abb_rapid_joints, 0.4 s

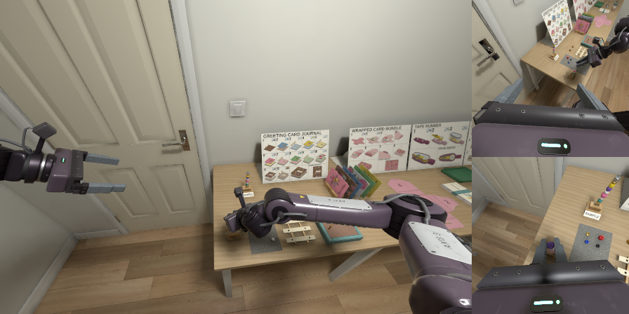R joints 61 45 -85 120 -45 -51 -67, 476 -48 165, 59 25 -77, 40 -92 0, 15. L joints 53 86 -33 110 -62 32 -116, 497 277 419, 39 -68 -62, -88 -47 -5, 110. Torso joints 811. Base. Camera 140 -11 734, 77 -11 -63, -14 -99 0
T_ROB_R: MoveAbsJ [61.1,45.4,-85.4,120.2,-44.9,-50.6,-67.2], vmax, fine, tool0;
T_ROB_R: g_MoveTo 14.5;
T_ROB_L: MoveAbsJ [53.0,86.2,-33.4,110.3,-62.5,31.7,-115.7], vmax, fine, tool0;
T_ROB_L: g_MoveTo 110.0;
Set_torso [811.4];
Set_base [0.0,0.0,0.0];

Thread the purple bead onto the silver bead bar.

T_ROB_R: MoveAbsJ [59.8,45.7,-88.1,118.8,-38.3,-50.9,-72.1], vmax, fine, tool0;
T_ROB_R: g_MoveTo 0.0;
Set_base [0.1,-0.1,0.0];
